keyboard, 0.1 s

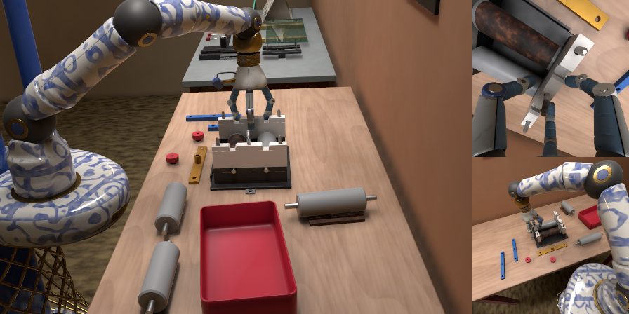R 9 532 1284, 0 100 -9, 6 9 99, 54, tips 0 -35 146, 30 17 145, -30 17 145. Base. Camera 627, -3 44 90, 100 6 0

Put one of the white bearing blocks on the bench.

> f1 x12 thumb 0 6 -2 index -8 -4 -2 middle 8 -4 -2
